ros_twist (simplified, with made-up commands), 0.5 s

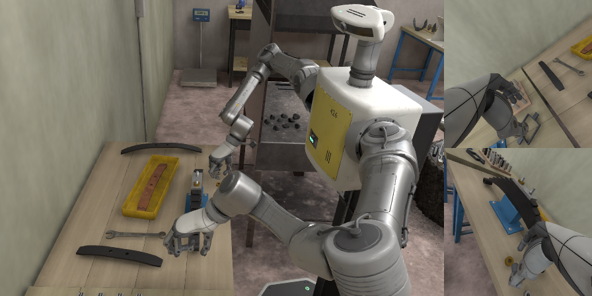R 346 -367 47, 0 0 -100, 93 37 0, 17, tips 16 27 122, 18 74 124, 7 47 80, -11 44 71. L 542 194 233, 0 0 -100, -98 18 0, 50, tips 13 -17 134, 26 -84 135, 7 -84 135, -11 -44 72. Base. Camera 623 850 939, -19 -83 -52, -98 19 5

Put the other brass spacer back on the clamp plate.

right_twist: {linear: {x: 0.005, y: 0.001, z: -0.070}, angular: {x: 0.00, y: 0.00, z: 0.00}}
right_gripper: {position: 0.017}
right_thumb: {thumb_x: 0.000, thumb_y: 0.000, thumb_z: 0.000}
right_index: {index_x: 0.000, index_y: 0.000, index_z: 0.000}
right_middle: {middle_x: 0.000, middle_y: 0.000, middle_z: 0.000}
right_ring: {ring_x: 0.000, ring_y: 0.000, ring_z: 0.000}
left_twist: {linear: {x: 0.000, y: 0.000, z: 0.000}, angular: {x: 0.00, y: 0.00, z: 0.00}}
left_gripper: {position: 0.050}
left_thumb: {thumb_x: 0.000, thumb_y: 0.000, thumb_z: 0.000}
left_index: {index_x: 0.000, index_y: 0.000, index_z: 0.000}
left_middle: {middle_x: 0.000, middle_y: 0.000, middle_z: 0.000}
left_ring: {ring_x: 0.000, ring_y: 0.000, ring_z: 0.000}
cmd_vel: {linear: {x: 0.000, y: 0.000}, angular: {z: 0.000}}
